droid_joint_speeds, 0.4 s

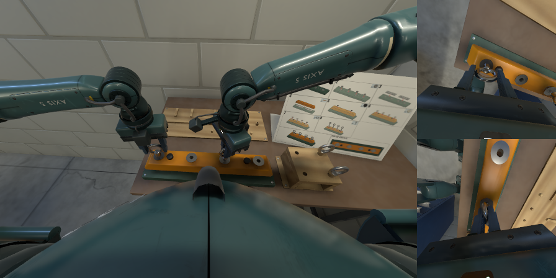R joints 111 24 -112 121 -79 69 -22, 334 -53 980, 0 0 -100, 92 40 0, 9. L joints 90 50 -91 128 -91 89 84, 348 166 977, 0 0 -100, 12 -99 0, 48. Torso joints 416. Base. Head 0 52. Camera 104 0 1337, 62 0 -79, 0 -100 0

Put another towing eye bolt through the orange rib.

[0.05, -0.04, -0.09, 0.00, 0.00, -0.09, 0.76, 1.00, 0.01, 0.00, -0.02, 0.00, 0.00, -0.02, -2.11, 0.65, 0.002, 0.000, 0.000, 0.000, 0.00, 0.00]
